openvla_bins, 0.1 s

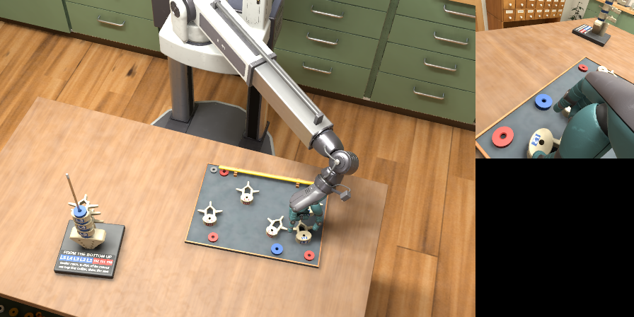R 189 201 1783, 1 86 50, -99 7 -10, 34, tips 15 11 122, 15 84 123, 6 36 87, -9 31 78, -18 32 70. Base. Camera 1615, 3 -60 -80

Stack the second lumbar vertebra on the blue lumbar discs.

128 129 128 128 128 128 94 128 128 128 128 128 128 128 128 128 128 128 128 128 128 128 128 128 128
